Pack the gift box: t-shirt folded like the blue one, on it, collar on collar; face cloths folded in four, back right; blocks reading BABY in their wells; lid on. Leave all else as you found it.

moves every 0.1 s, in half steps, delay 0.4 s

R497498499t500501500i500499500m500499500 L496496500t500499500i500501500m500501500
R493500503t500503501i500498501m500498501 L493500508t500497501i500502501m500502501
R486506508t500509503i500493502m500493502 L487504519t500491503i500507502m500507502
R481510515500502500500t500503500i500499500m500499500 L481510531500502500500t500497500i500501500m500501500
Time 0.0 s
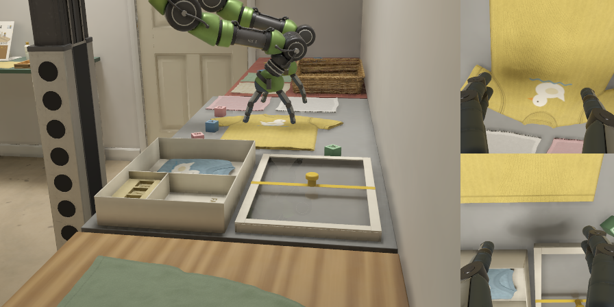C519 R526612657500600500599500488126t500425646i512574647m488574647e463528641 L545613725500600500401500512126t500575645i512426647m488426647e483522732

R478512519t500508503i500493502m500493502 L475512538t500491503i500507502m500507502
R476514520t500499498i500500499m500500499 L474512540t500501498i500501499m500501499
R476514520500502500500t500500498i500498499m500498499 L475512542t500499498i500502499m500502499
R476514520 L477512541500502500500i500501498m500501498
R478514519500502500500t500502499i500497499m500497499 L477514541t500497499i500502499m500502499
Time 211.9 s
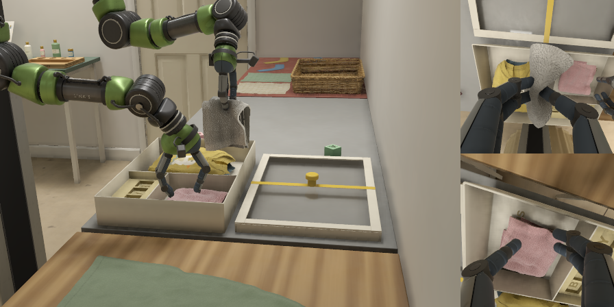C519 R467620540500600500402500481047t500467646i512531647m488532647e365549551 L493584591500600501479501402004t500510642i512488645m488489645e419539643

R492462390500490500500t500496500i500504500m500504500
R487478385500490500500t500493500i500507500m500507500
R487484383500490500500t500496500i500504500m500504500
R487486383500490500500t500493500i500507500m500507500
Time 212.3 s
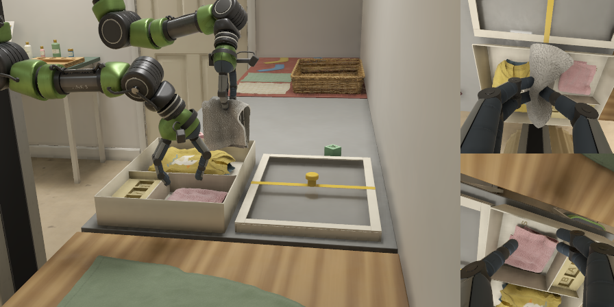C519 R468608529500600500402500478057t500462646i512537647m488537647e367549549 L493584591500600501479501402004t500510642i512488645m488489645e419539643

R486488388500490500500
R490490419
R492494453
R494496483498498501500
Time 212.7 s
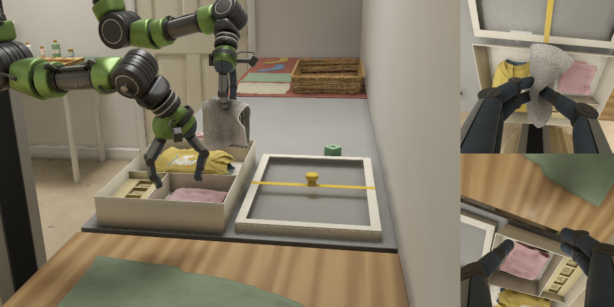C519 R466604511500600501404500473070t500456646i512543647m488543647e371548545 L493584591500600501479501402004t500510642i512488645m488489645e419539643

hold
hold
hold
R485488482499498498500i500499500m500499500 L492496493
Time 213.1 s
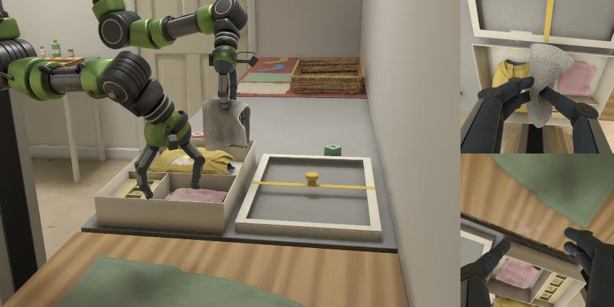C519 R465602497500600501405500469079t500451646i512547647m488547647e376546539 L493584591500600501479501402004t500510642i512488645m488489645e418539643

R471480460499496498500t500504500i500497500m500497500 L485492481
R458472442500494500500t500502500i500499500m500499500 L477490473
R453468436500494500500t500504500i500497500m500497500 L473488470499498498500
R452466434500494500500t500501500i500499500m500499500 L473488469
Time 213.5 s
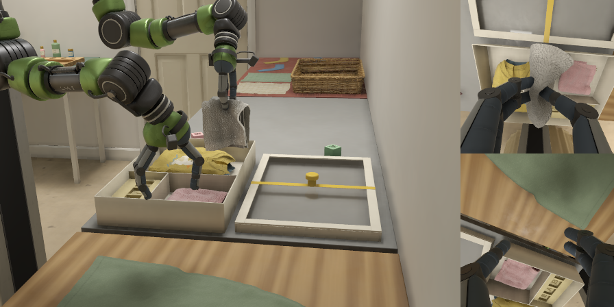C519 R465602496500600500405500468080t500451646i512548647m488547647e376546539 L493584591500600501479501402004t500510642i512488645m488489645e418539643

R451466435500492500500 L473488464497498499500
R447466432500492500500 L467490447
R441466428500490500500t500501500i500499500m500499500 L460492426
R437466425500490500500 L454492409
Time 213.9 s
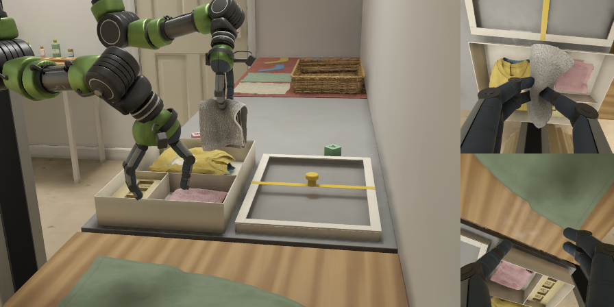C519 R460599489500600500406500466075t500453646i512546647m488546647e375546537 L491583588500600501479501402004t500510642i512488645m488489645e417540642

R435466424500488500500t500500499 L452492399
R433466425501488502500t500504500i500497500m500497500 L451492397
R433466425499488503500t500500499i500499500m500499500 L451492397i500515493
R433464425498490501500t500501500i500499500m500499500 L449492398
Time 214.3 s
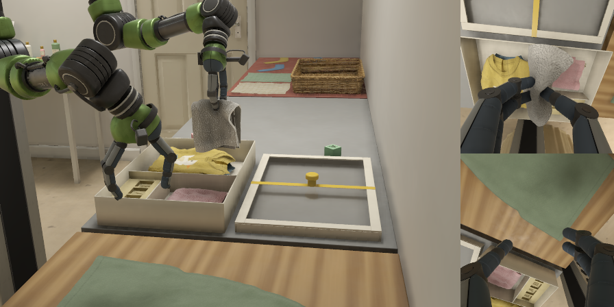C519 R452594478501600500407501462074t500454646i512545647m488545647e374545533 L486582580500600500480500402004t500510642i512488645m488489645e415540640

R435466429498490501500i500499500m500499500 L452494399
R441472439500490500500 L458494403
R447480451500490500500t500501500 L462496407
R454486462500492500500i500499500m500499500 L468496411
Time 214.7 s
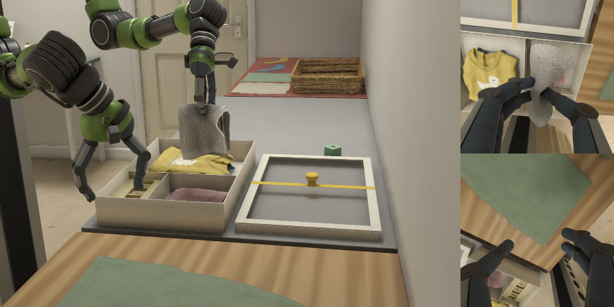C519 R442589466500600500410501456070t500456645i512543647m488543647e374544527 L479581564500600500480500402004t500510642i512488645m488489645e414539634

R458488466500492500500 L471498412
R460488470500492500500t500505500i500497500m500497500 L471498412
R458488471500492500500t500502500i500498500m500498500 L472498414
R457488469500492500500t500504500i500497500m500497500 L472498414
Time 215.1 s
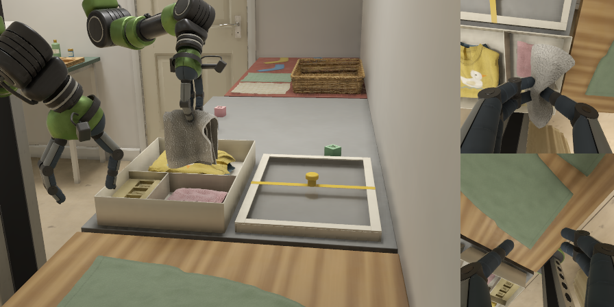C519 R433585456500600500412500452069t500456645i512543647m488543647e373542521 L472580548500600500480500402004t500510642i512488645m488489645e414536626

R460490470498492501500t500499500i500499500m500499500 L473496416
R470492478 L476496427
Ri500501500m500501500 L482496440
L487498451
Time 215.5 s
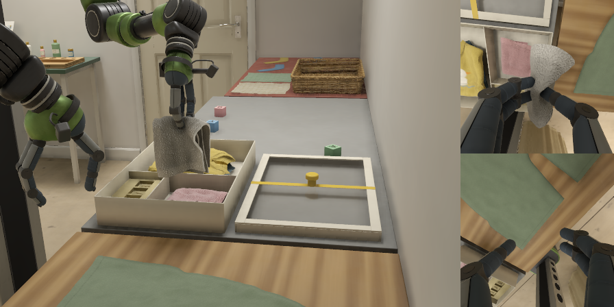C519 R427583451501600500415501448064t500459645i512541647m488541647e372541518 L468581534500600500480500402004t500510642i512488645m488489645e416531618

L488498459
L492498473
hold
hold
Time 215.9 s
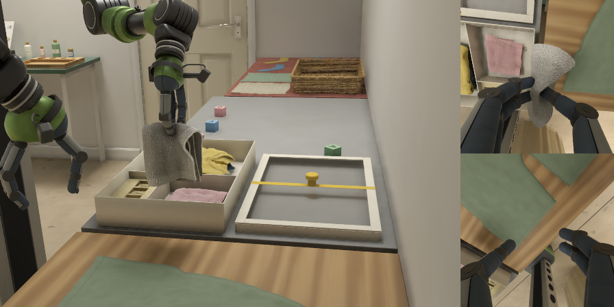C519 R422582446500600500417500445064t500459645i512540647m488540647e371540515 L464580522500600500480500402004t500510642i512488645m488489645e417525610

hold
hold
hold
hold
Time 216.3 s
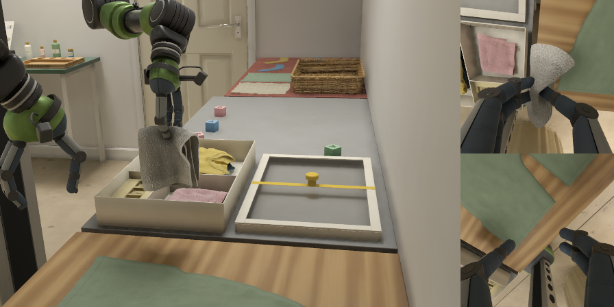C519 R422582446500600500417500445065t500459645i512540647m488540647e371540515 L463580516500600500480500402004t500510642i512488645m488489645e417522605

hold
R498498505
hold
hold
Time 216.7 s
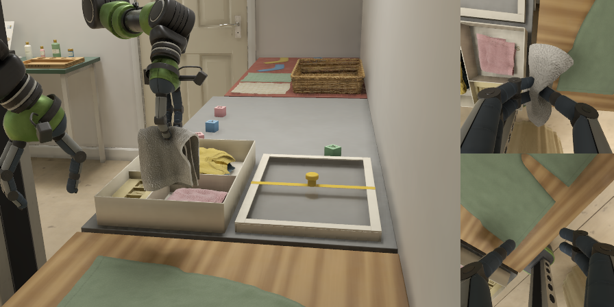C519 R422582446500600500417500445065t500459645i512540647m488540647e371540515 L463580516500600500480500402004t500510642i512488645m488489645e417522605

hold
hold
hold
L497498503
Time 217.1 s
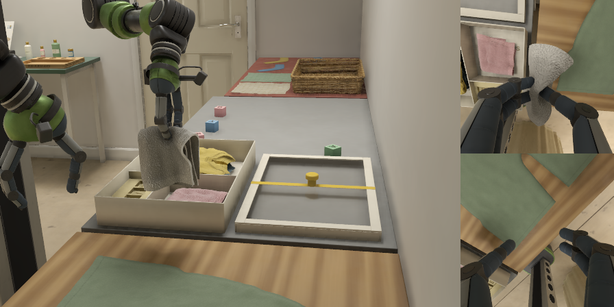C519 R422582446500600500417500445065t500459645i512540647m488540647e371540515 L463580516500600500480500402004t500510642i512488645m488489645e417522605

R499508503e504508494 L497508503e503506497
R499524503e504524494 L497524503e503522497
R499544503e502540495 L497546503e503538497
R499560503e503550497 L499562503e503546497
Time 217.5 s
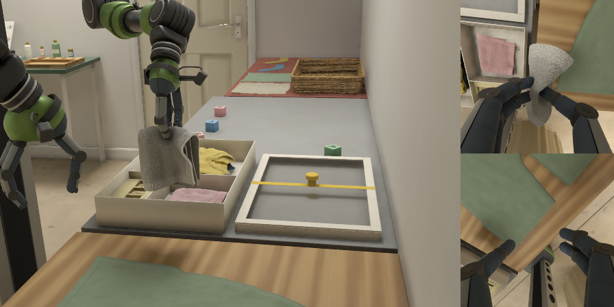C519 R422582446500600500417500445065t500459645i512540647m488540647e371540515 L463580516500600500480500402004t500510642i512488645m488489645e417522605

R499564503500500500500e503554497 L499564503e505550496
R499560503e503554497 L499560503e503552497
R499556503e502554495 L499554503e503552497
R497552503e502554495 L497552503e503552497
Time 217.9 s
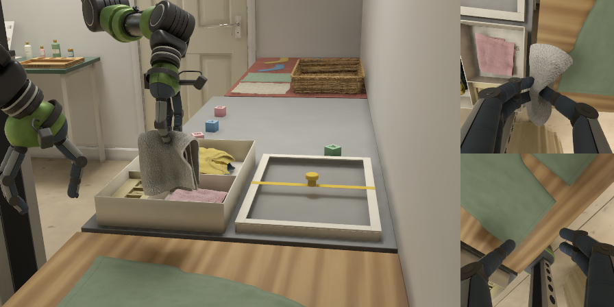C519 R422585447500600500417500445065t500459645i512540647m488540647e371543515 L463584516500600500480500402004t500510642i512488645m488489645e417525605

R497544503e502554495 L497544503e503552497
R497530503e504544494 L497530503e503544497
hold
R498504501500500500500
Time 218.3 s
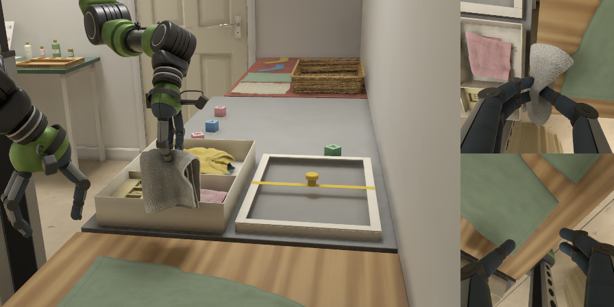C519 R422595446500600500417500445065t500459645i512540647m488540647e371551515 L463594516500600500480500402004t500510642i512488645m488489645e417533605

hold
hold
hold
R499498503
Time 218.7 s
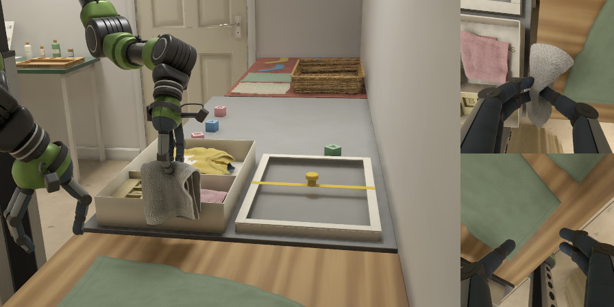C519 R422601447500600500417500445065t500459645i512540647m488540647e371559515 L463600516500600500480500402004t500510642i512488645m488489645e417541605

hold
hold
hold
hold
L502504519
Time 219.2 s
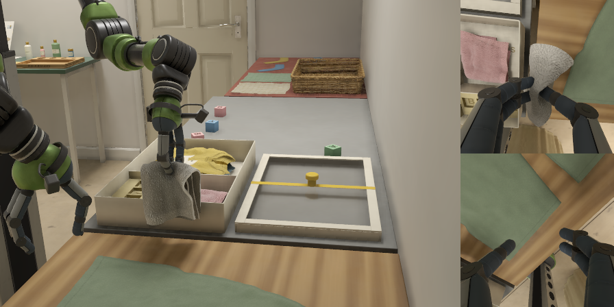C519 R421602446500600500417500445065t500459645i512540647m488540647e371559515 L463600516500600500480500402004t500510642i512488645m488489645e417541605

L504510533
L508516547
L508516551
L509518553
L507518554
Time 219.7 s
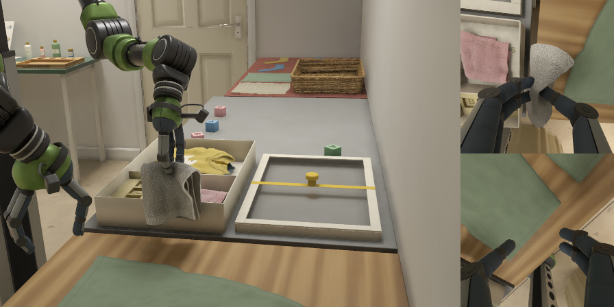C519 R422602446500600500417500445065t500459645i512540647m488540647e371559515 L463600517500600500480500402004t500510642i512488645m488489645e417541606

L508520551
L506524548
L507526545
L507528545
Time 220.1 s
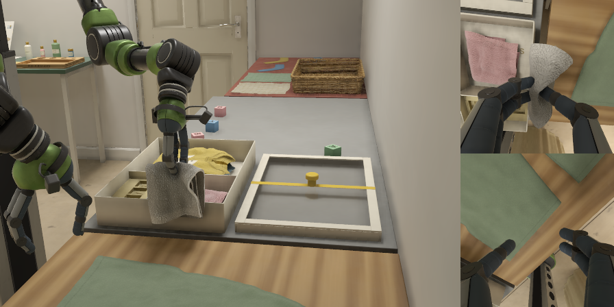C519 R422602447500600500417500445065t500459645i512540647m488540647e371559515 L465603525500600500480500402004t500510642i512488645m488489645e416546611

L507528545
L507530545
L507530545
L507530545
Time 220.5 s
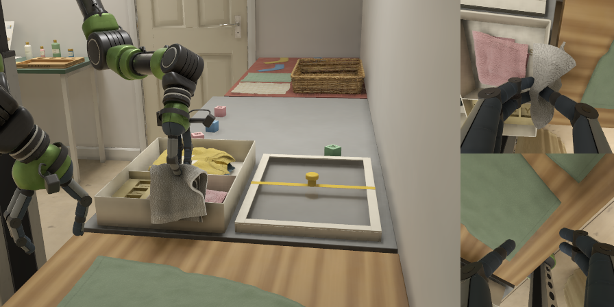C519 R422602446500600500417500445065t500459645i512540647m488540647e371559515 L466607532500600500480500402004t500510642i512488645m488489645e415550616

L506528541
L505528540
L504530538
L506530537
